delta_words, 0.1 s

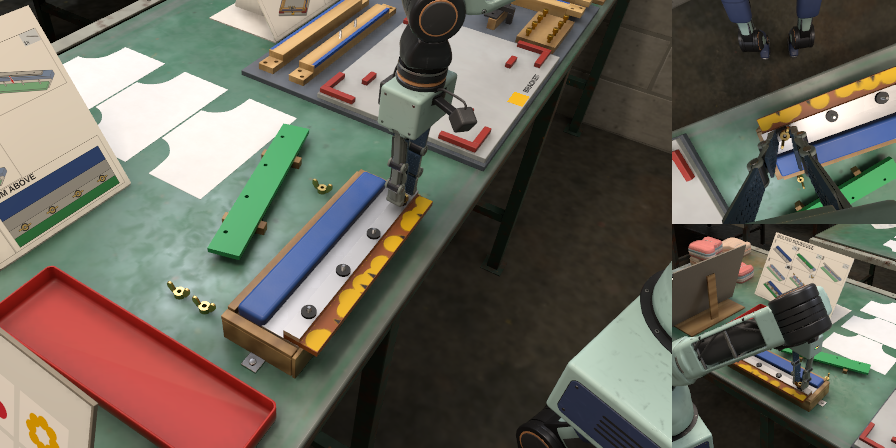R 132 605 698, 0 100 0, -61 0 -79, 22. Base. Camera 1520, 4 70 71, 100 -5 0

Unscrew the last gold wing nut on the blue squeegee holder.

R right 1 down 1 near 1 cw 7 open 21 B500500500
